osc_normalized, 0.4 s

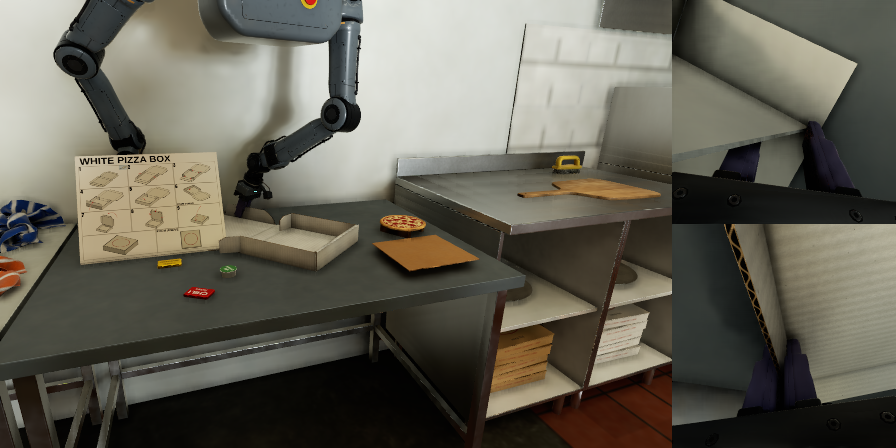R 358 -47 21, 33 24 -91, -47 88 7, 9. L 335 348 32, -23 27 -94, 97 2 -24, 40. Base. Camera -1005 526 461, 76 -57 -31, -59 -81 2

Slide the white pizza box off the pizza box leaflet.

[0.000, 0.000, 0.000, 0.000, 0.000, 0.000, 1.00, 0.000, 0.000, 0.000, 0.000, 0.000, 0.000, 0.15, 0.000, 0.000, 0.000]
